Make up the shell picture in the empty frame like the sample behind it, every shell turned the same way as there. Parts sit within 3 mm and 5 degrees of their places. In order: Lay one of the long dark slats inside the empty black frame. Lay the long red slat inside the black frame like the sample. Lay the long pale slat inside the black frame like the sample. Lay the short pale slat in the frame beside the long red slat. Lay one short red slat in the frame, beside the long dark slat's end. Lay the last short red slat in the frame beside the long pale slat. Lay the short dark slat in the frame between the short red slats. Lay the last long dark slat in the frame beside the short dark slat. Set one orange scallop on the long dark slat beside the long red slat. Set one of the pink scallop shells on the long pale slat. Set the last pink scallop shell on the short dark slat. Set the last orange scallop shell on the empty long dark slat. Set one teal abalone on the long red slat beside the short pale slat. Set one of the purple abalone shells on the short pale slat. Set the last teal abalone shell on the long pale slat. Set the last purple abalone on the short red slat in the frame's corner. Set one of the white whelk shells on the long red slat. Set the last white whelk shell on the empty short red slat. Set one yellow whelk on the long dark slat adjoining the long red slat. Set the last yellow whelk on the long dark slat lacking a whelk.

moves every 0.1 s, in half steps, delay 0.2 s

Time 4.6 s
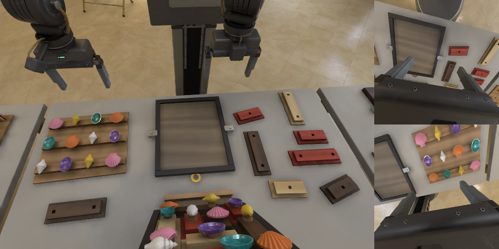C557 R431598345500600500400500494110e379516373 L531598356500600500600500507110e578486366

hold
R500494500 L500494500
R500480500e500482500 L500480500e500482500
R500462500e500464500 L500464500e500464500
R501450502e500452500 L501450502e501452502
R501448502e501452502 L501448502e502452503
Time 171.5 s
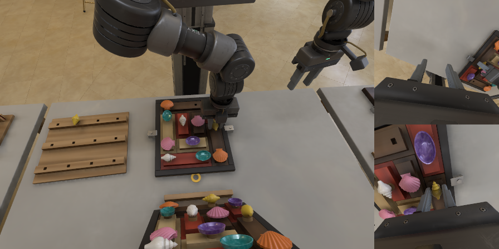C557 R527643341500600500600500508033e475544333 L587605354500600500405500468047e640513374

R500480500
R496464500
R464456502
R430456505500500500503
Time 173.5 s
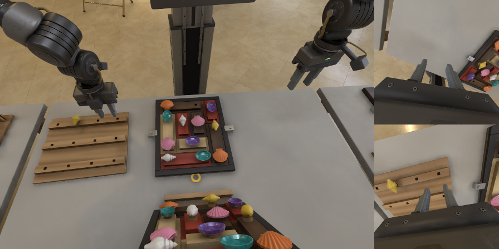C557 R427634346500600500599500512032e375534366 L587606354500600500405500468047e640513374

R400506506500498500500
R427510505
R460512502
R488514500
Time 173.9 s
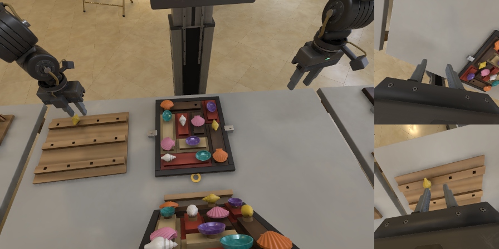C557 R404634348501600500599499512032e364535384 L587605354500600500405500468047e640512374

R502512499
R502510499
R500506500
hold
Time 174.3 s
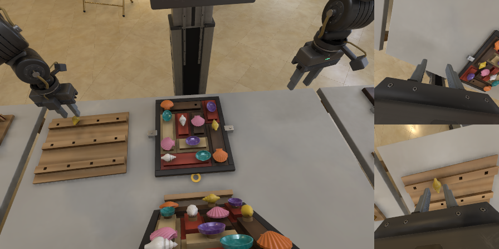C557 R401637348500600500599500513032e364536385 L587606354500600500405500468047e640512374

hold
hold
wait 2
R501516502
R501532502500502500500
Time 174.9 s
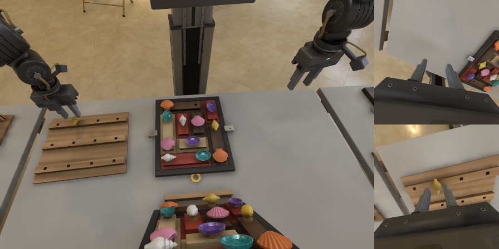C557 R401638348500600500599500513032e364536384 L587606354500600500405500468047e640512374

R501534502
R500526500
R500516500
R500506500500500500487
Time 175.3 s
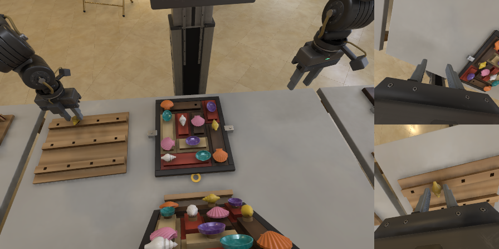C557 R401643348500600500599500512032e365538382 L587605354500600500405500468047e639512374

hold
R500500500
hold
hold
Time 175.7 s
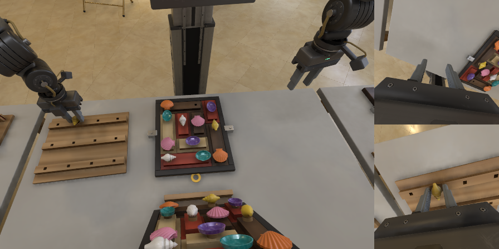C557 R401645348500600500599500512023e365539382 L587605354500600500405500468047e640512374

R500494500
R500484500
R503462501500504500500
R513444499500508500500
R549440498500520500500
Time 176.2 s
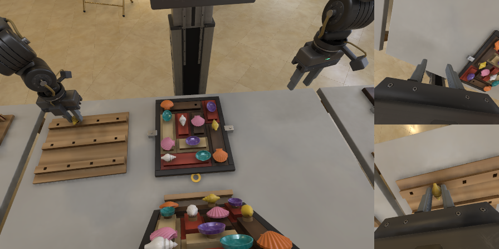C557 R401643348500600500599500512023e365538382 L587606354500600500405500468047e640512374

R589448498500534500500
R619468499501546502500
R630486502501552502500
R633498508502556499500e585498386
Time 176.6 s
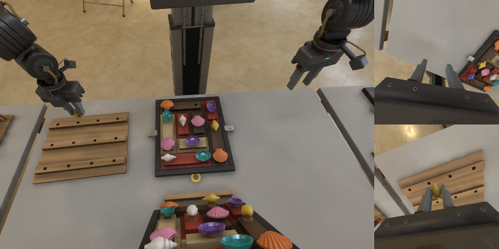C557 R414631348500600499600500493023e369535374 L587605354500600500405500468047e639512374

R631500509501558497500e599504391
R631498513499560498500e614504392
R632500518500560500500
R634500521500562500500
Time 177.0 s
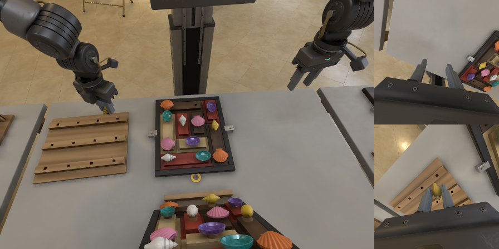C557 R441630349500600500589500455023e390536351 L587606354500600500405500468047e639513374

R631500525502562499500e649506423
R629500529502562499500e661488435
R628498531500560500500e671484449
R625498535500556500500e663494468
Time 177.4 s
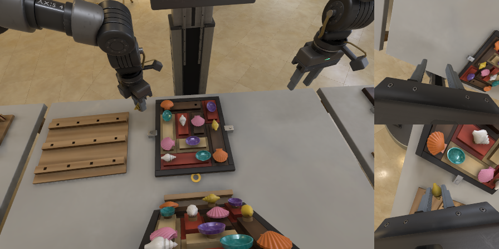C557 R469631354500600500562500421023e422536333 L587606354500600500405500468047e639513374

R627500538499554498500e656506483
R624506540499550498500e648516497
R615514541500544500500e637518507
R587526532500530500500
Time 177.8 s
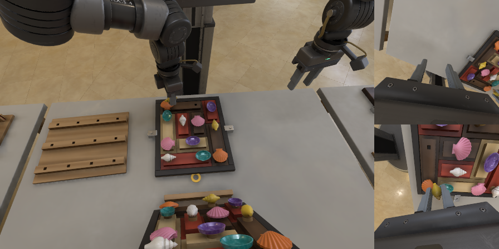C557 R492630361500600500531500405023e448535329 L588606354500600500405500468047e639513374

R554534522499514498500
R524530510
R506522503
R500514500502500499500
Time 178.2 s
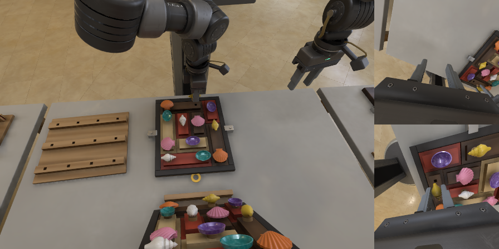C557 R511636368500600500509500400023e471542332 L588606354500600500405500468047e640513374

R500508500
R499504498
hold
hold
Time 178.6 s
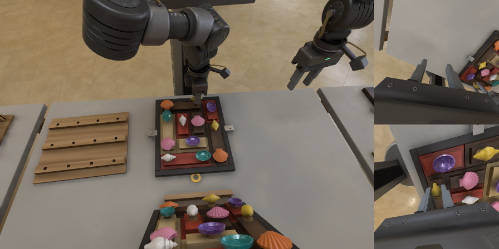C557 R512639368500600500509500400023e470544332 L587605354500600500405500468047e640513374

R498500501
hold
hold
hold
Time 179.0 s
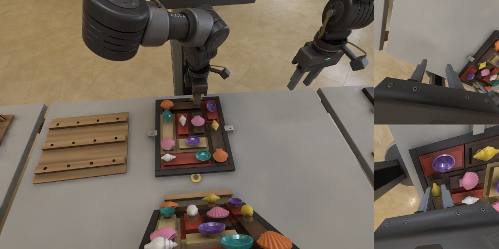C557 R511639368500600500509500400023e470544332 L587606354500600500405500468047e640513374

R500502500500502500500
R501506502500504500500
R501510502
R500510500
R500510500
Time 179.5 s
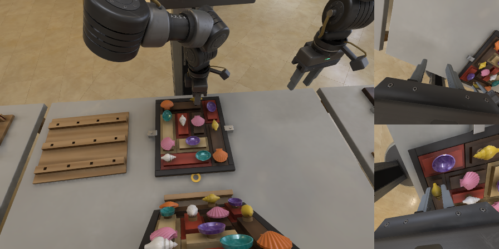C557 R512640368500600500507500400023e470545332 L587606354500600500405500468047e640513374

R500512500
hold
hold
hold
